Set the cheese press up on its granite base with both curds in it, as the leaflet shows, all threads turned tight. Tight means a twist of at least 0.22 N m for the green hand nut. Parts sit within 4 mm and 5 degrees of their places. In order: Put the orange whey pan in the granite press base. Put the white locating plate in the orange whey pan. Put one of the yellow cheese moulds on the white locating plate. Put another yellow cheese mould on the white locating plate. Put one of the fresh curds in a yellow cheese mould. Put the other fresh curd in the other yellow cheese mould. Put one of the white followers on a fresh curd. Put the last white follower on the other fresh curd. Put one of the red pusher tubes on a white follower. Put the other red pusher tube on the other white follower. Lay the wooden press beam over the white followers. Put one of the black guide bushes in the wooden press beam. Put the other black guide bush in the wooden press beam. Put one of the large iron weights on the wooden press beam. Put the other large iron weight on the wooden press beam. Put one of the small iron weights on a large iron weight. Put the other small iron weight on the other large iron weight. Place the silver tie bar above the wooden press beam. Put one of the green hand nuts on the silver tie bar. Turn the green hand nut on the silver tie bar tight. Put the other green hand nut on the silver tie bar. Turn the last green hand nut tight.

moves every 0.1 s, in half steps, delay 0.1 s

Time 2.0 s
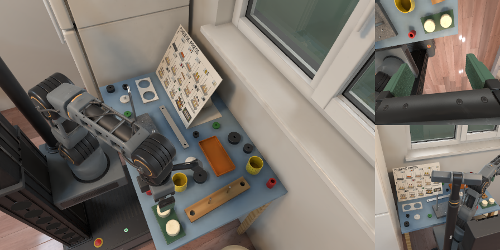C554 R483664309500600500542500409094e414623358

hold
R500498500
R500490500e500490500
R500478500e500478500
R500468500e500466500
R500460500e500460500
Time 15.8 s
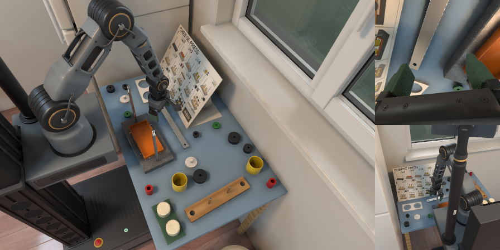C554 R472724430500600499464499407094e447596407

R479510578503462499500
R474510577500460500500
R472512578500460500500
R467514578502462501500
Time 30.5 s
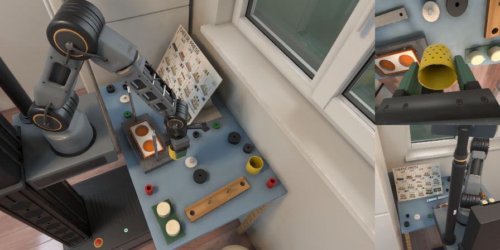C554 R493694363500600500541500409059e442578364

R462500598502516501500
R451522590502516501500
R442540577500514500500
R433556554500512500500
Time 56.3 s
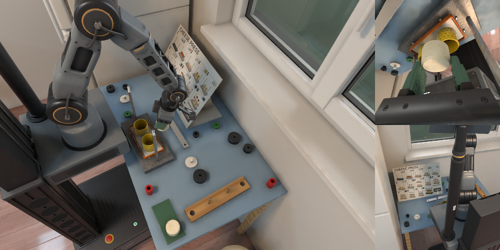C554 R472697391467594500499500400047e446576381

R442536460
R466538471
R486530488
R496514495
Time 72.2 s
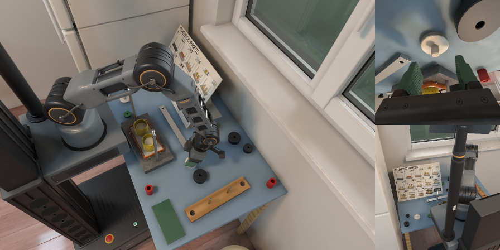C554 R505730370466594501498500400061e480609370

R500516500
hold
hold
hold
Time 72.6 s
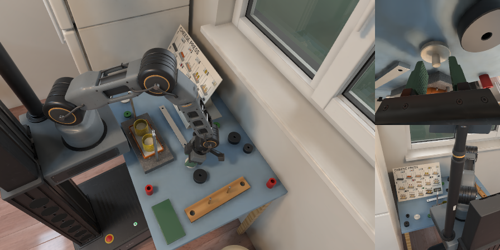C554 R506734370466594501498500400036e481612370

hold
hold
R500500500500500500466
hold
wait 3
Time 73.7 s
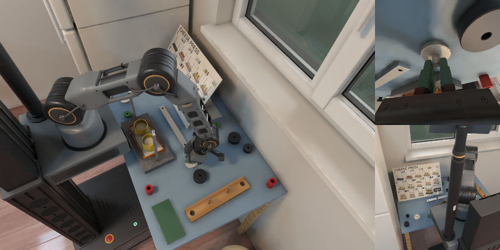C554 R506734370466594501498500400013e481612370

R499468502
R491446511
R479430525
R463426541
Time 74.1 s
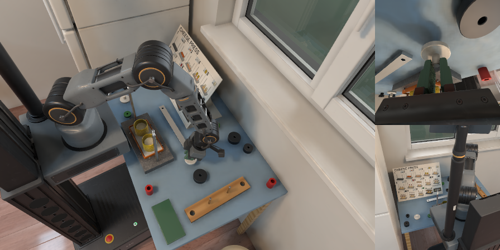C554 R504725371466594501498500400013e479607371

R448432555
R434444559
R424452556
R414460546
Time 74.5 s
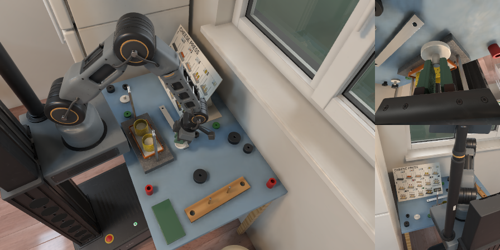C554 R490710384467594500498500400013e465589379

R407468534
R402478515
R399486495
R413496483
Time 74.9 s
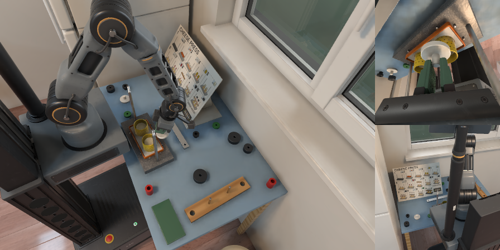C554 R470705388467594501498500400013e453580381

R441508478
R469512482
R489506491
hold
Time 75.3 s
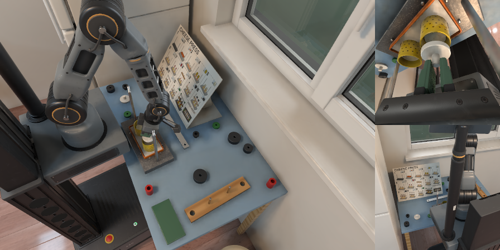C554 R461707384466594501498500400013e451579379

hold
R500500500
R500508500
R500522500
R502530501
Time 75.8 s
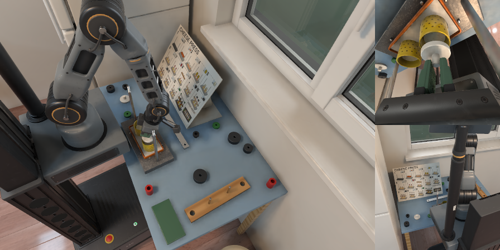C554 R461707384466594501498500400013e452579379

R502528501
R500524500
R498520499
R500514500
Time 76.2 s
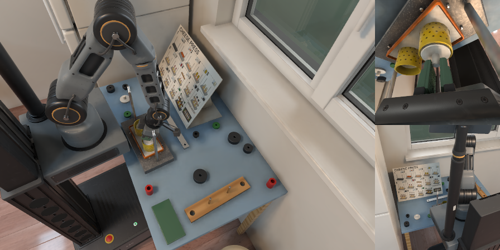C554 R461713385466594501498500400013e458584380

R500506500
hold
hold
R500500500500500500514
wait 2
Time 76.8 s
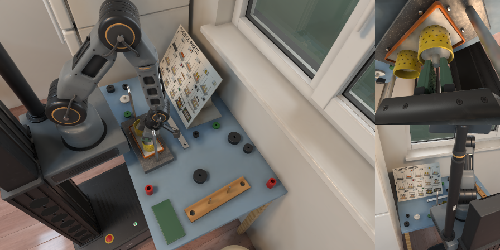C554 R461715384466594501498500400013e460585381

hold
hold
hold
R500490500
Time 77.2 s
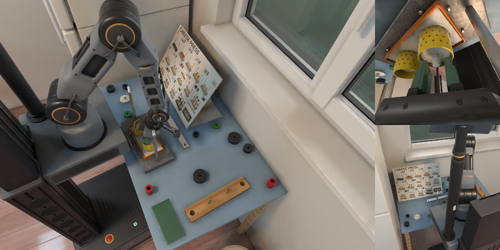C554 R461715384466594501498500400027e460585381

R501474503
R502460517
R505456540
R508458567
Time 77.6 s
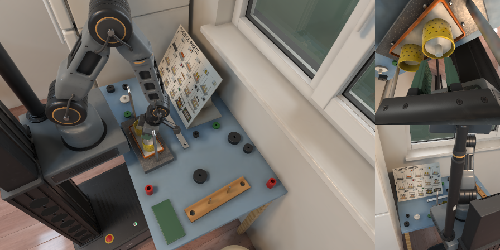C554 R462709387466594501498500400027e455581381

R508464587
R502470598
R497478602
R491486605
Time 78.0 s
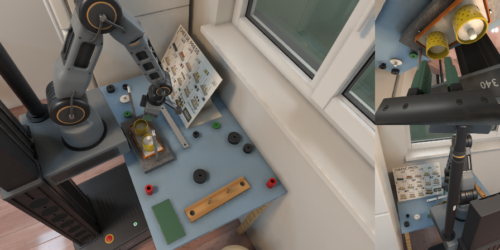C554 R462701408466594500498499400027e446578391

R485494604502500501500
R476500603
R466508600
R457518595
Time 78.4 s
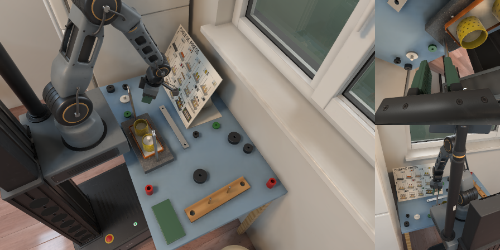C554 R458700428466594500499500400027e443579399

R450526589502500501500
R443536580
R436542572
R430548562
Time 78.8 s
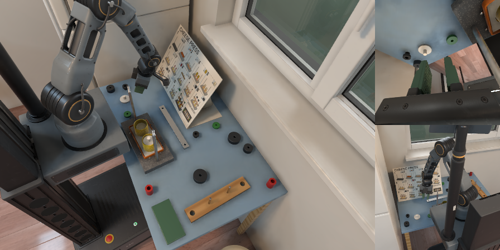C554 R447707446466594500499500400027e440584411

R425554551
R422558541
R423560530
R435556518
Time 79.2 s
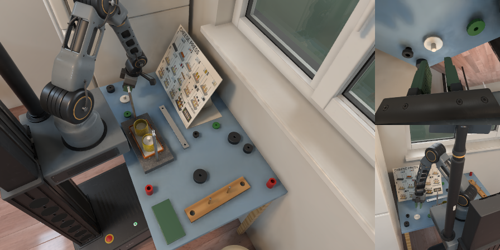C554 R429720457466594500499500400027e433594427

R451544509
R470528504
R488512500
hold
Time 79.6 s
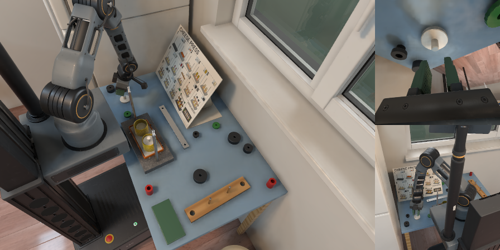C554 R422726458466594500499500400027e430598432

hold
R500500500
R502510501500500500508
R507526499
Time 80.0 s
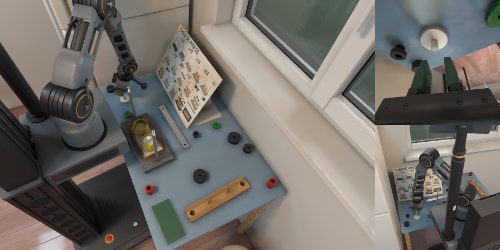C554 R422726458466594501499500400027e430598432

R509534500
R504534500
R501524498
hold
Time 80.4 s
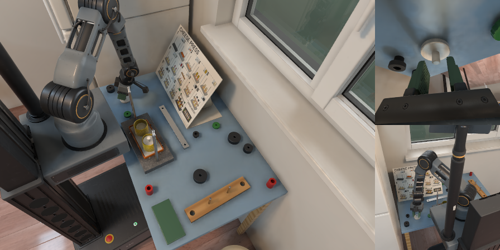C554 R423734458466594500499500400035e432604436

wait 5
R500500500500500500466
hold
hold
hold
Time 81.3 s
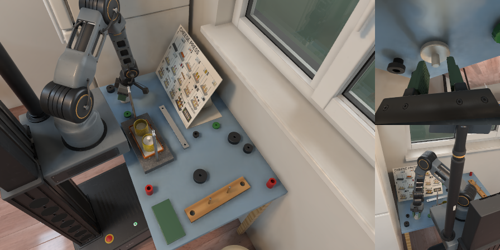C554 R423734458466594500499500400035e432605436

hold
hold
hold
hold
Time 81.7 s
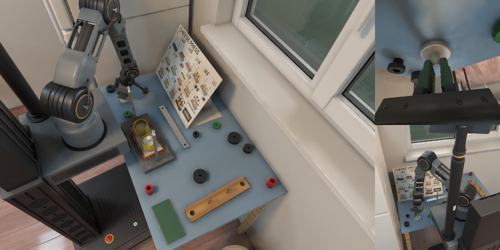C554 R423734458466594500499500400013e432605436

R502488501
R503468499
R517446491
R539432476
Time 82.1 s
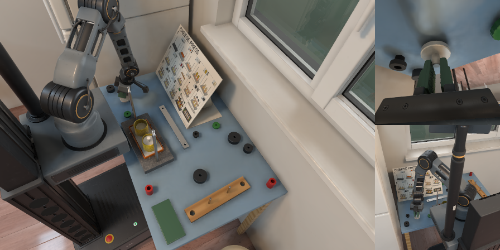C554 R423731458466594501499500400013e432602434

R558430464
R566434453
R569442447
R572448442
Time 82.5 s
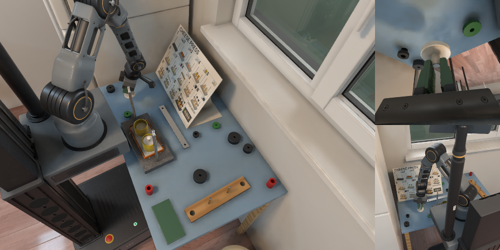C554 R434716451466594501498501400013e436590422

R572452435
R567454430
R560458424
R553462415
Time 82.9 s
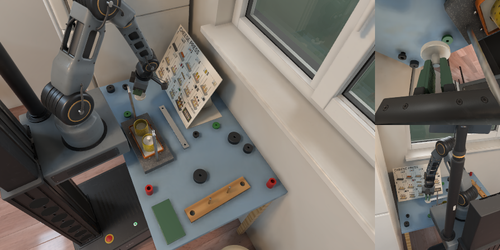C554 R450704436466594501498501400013e441581404

R537470406
R520480401
R495498403
R472522412
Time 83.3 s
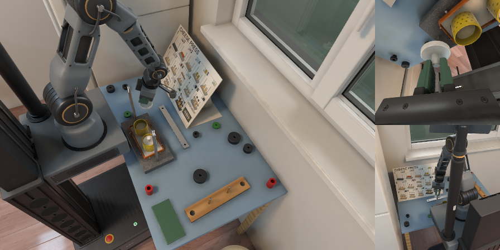C554 R457698418466594501498501400013e441577394

R462538433
R472542461
R486532485
R493516496
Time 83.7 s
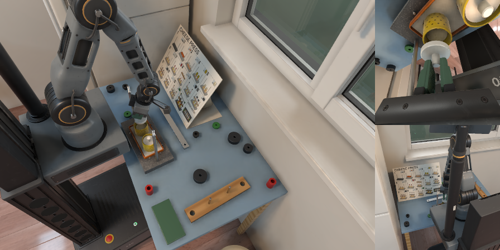C554 R451705404466594501498500400013e444577391

R498504499
hold
hold
hold
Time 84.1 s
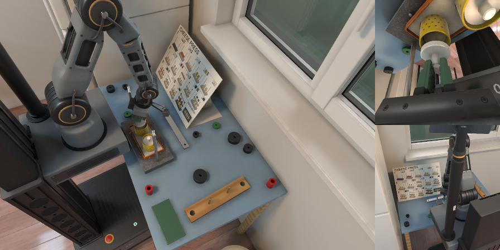C554 R450707403466594501499500400013e446578392

R500514500
R502528501
R502530501
R500524500
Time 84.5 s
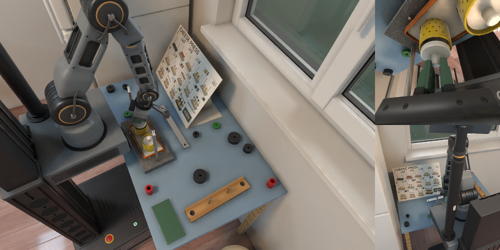C554 R451711404466594501499500400013e451581394

R500520500
R502520501
R502512501
hold
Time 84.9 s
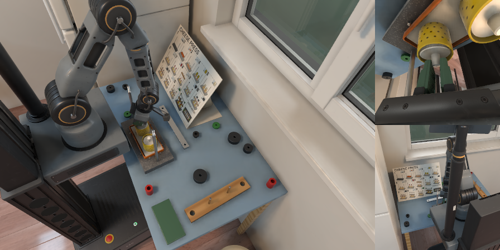C554 R451715404466594501499500400013e454584396

hold
R498486499
R500468500
R500460500
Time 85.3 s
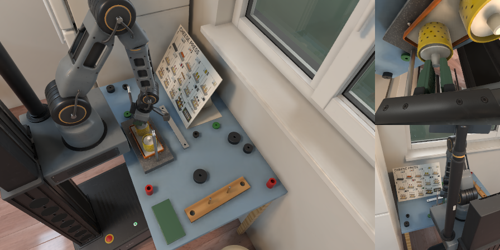C554 R451713404466594501499500400013e453583395

R500464500
R498480499
R498492499
hold
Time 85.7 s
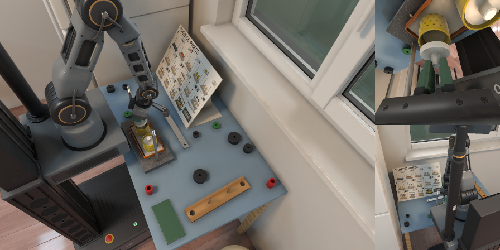C554 R450707404466594501499500400013e446578392

hold
R503502499499500506500
R503502499499500513500
R503504502499502518500
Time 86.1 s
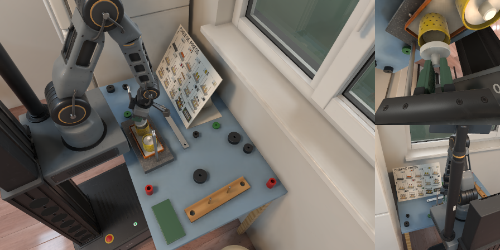C554 R451707404463593500499500400013e447579392

R503506502499502518500
R502512501499500513500
R502518501500500509500
R500522500
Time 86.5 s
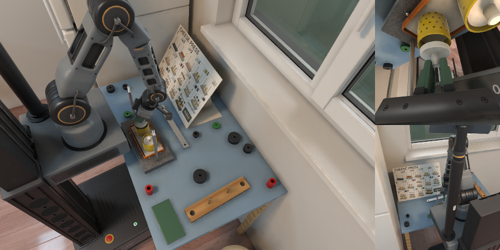C554 R451709404452588500498499400013e454584394

R501522498501500503500
R501520498
R500520500
R500514500
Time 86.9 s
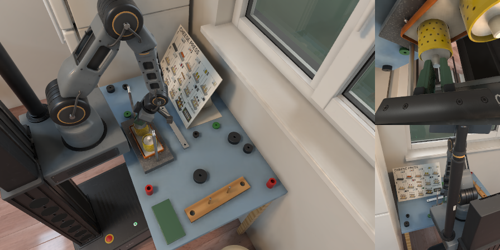C554 R451713404451587500498499400013e457587395

hold
hold
hold
R500500500500500500540
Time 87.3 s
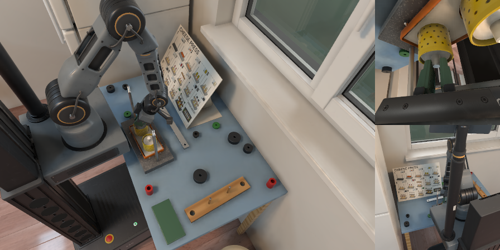C554 R451714404451587500498499400013e459588395

R500500500500500500540
R500500500500500500540
R500500500500500500540
R500500500500500500540
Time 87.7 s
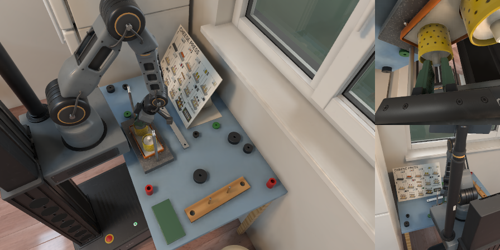C554 R451714404451587500498499400021e459588395

R500500500500500500540
R500500500500500500537
hold
hold
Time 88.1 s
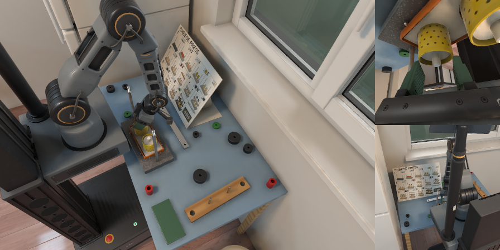C554 R451714404451587500498499400062e459588395

hold
hold
hold
R500500500499500497500
R500502500500500491500
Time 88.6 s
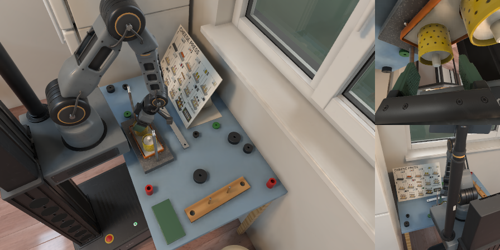C554 R451714404451587500498499400072e459588395

R500502500501500487500
R500502500500502484500
R500504500500502484500
R500506500501500487500
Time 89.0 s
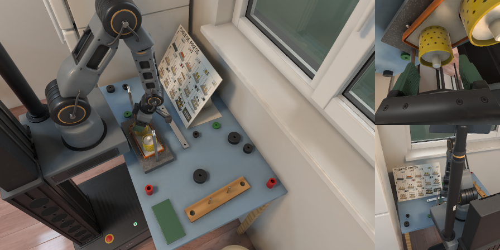C554 R451715404460592501497499400072e456586395

R501512498501500489500
R501524498
R500526500
hold
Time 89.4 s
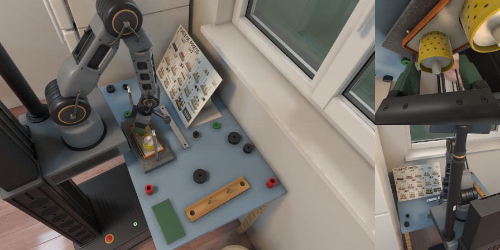C554 R451719403466594501497500400072e457587397

hold
hold
R500500500500500500460
R500500500500500500460
R500500500500500500460
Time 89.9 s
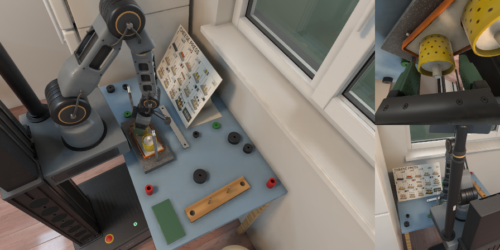C554 R451720404466594501497500400071e458588397

R500500500500500500460
R500500500500500500460
R500500500500500500490
R498500499500500500490
R496500500500500500490
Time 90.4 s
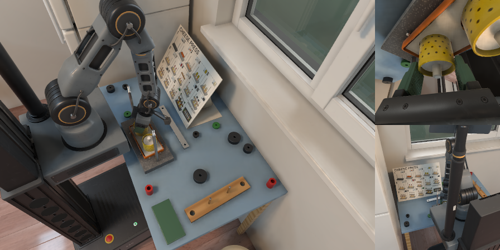C554 R451720404466594501497500400059e458588397

hold
R497500501
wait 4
R500500500
R502500501
hold
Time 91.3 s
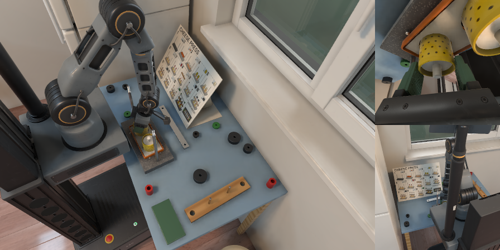C554 R451720404466594501497500400058e458588398

hold
hold
R503500499
hold
R503500499
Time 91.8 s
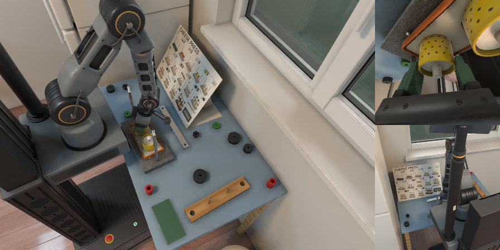C554 R451720404466594501497500400058e458588398

hold
hold
hold
R500500500500500500513
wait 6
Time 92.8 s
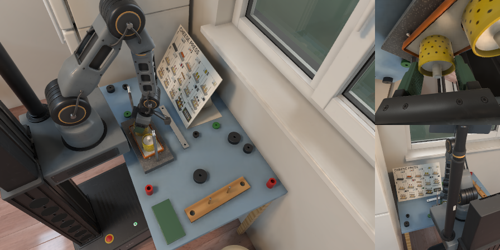C554 R451720404466594501497500400067e458588397

hold
R500488500
R500468500
R501442498
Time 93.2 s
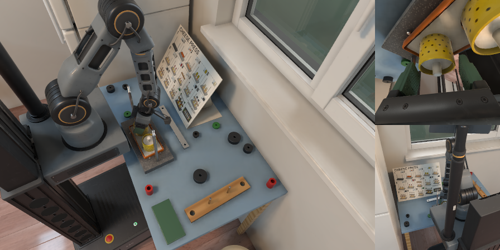C554 R451718404466594501497500400071e457588397

R500422496
R502408488
R508400474
R514402455
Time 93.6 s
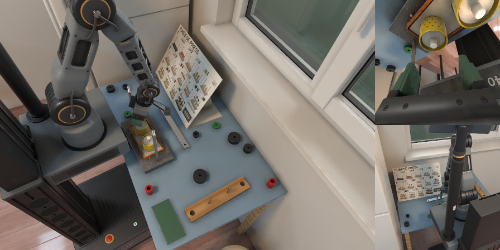C554 R453698401466594502497501400071e438573385

R520412437
R523426423
R524438413497498501500
R526448406
